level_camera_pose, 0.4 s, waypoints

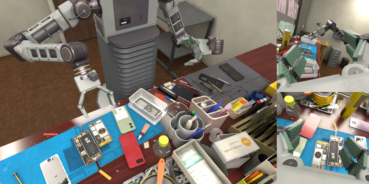R -145 555 411, 37 74 -56, -86 5 -50, 98. L 227 498 711, -86 -19 -48, -31 -56 77, 98. Camera 1505, 1 74 67, 100 -1 0
R464639353537574444414505450098 L557624428414481452469444577098

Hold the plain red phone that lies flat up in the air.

R477642348527584453410504457094 L554623425413473458483436575095
